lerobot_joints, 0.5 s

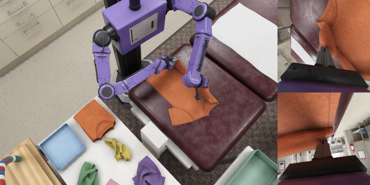R joints 59 33 93 123 -96 -44 -4, 306 122 834, -11 81 -57, -99 -13 0, 4. L joints 117 1 46 75 73 102 -20, 576 120 893, 16 56 -81, -71 -51 -49, 4. Torso joints 675. Base. Camera 802 -470 2024, -34 20 -92, 58 82 -4
{"right_j1.pos": 58.9, "right_j2.pos": 33.2, "right_j3.pos": 92.8, "right_j4.pos": 122.5, "right_j5.pos": -95.7, "right_j6.pos": -43.9, "right_j7.pos": -4.0, "right_grip.pos": 4, "left_j1.pos": 117.1, "left_j2.pos": 0.9, "left_j3.pos": 46.0, "left_j4.pos": 75.2, "left_j5.pos": 72.7, "left_j6.pos": 102.4, "left_j7.pos": -20.1, "left_grip.pos": 4, "t1.pos": 675.3, "forward.pos": 0.0, "left.pos": 0.0, "turn_left.pos": 0.0}

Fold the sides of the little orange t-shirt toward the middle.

{"right_j1.pos": 58.1, "right_j2.pos": 36.0, "right_j3.pos": 92.0, "right_j4.pos": 122.9, "right_j5.pos": -94.3, "right_j6.pos": -42.3, "right_j7.pos": -8.0, "right_grip.pos": 0, "left_j1.pos": 110.1, "left_j2.pos": -6.4, "left_j3.pos": 46.1, "left_j4.pos": 65.8, "left_j5.pos": 72.4, "left_j6.pos": 102.4, "left_j7.pos": -19.3, "left_grip.pos": 6, "t1.pos": 675.4, "forward.pos": 0.2, "left.pos": 0.0, "turn_left.pos": 0.0}
